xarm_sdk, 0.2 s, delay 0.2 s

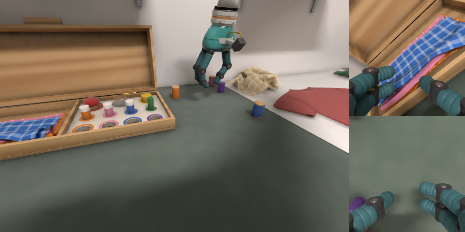R 550 -320 73, 13 0 -99, -4 100 -1, 30, tips 0 -24 146, 12 23 147, -12 23 147. L 485 243 84, 88 -10 -47, -41 -66 -63, 29, tips 0 24 145, 12 -23 147, -12 -23 147. Base. Head -24 30. Camera 183 -37 209, 79 -35 -50, -41 -91 0
right.set_servo_cartesian([550.3, -320.0, 72.7, -179.7, 7.6, -177.8])
right.set_gripper_position(205)
right.move_thumb(0.0, -24.3, 145.7)
right.move_index(11.5, 23.2, 146.6)
right.move_middle(-11.5, 23.2, 147.0)
left.set_servo_cartesian([485.2, 243.1, 83.9, -126.6, -38.4, -71.5])
left.set_gripper_position(197)
left.move_thumb(0.0, 23.7, 145.4)
left.move_index(11.5, -22.6, 146.6)
left.move_middle(-11.5, -22.6, 146.7)
base.move(0.0, 0.0, 0.0)
head.move(-23.9, 30.0)

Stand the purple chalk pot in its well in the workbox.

right.set_servo_cartesian([583.3, -377.4, 69.9, -179.3, 7.6, -182.8])
right.set_gripper_position(204)
right.move_thumb(0.0, -24.4, 145.7)
right.move_index(11.5, 23.3, 146.5)
right.move_middle(-11.5, 22.7, 147.2)
left.set_servo_cartesian([485.2, 243.2, 83.8, -126.6, -38.4, -71.5])
left.set_gripper_position(201)
left.move_thumb(0.0, 23.8, 145.4)
left.move_index(11.5, -23.5, 146.8)
left.move_middle(-11.5, -22.9, 146.2)
base.move(0.2, -0.1, 0.0)
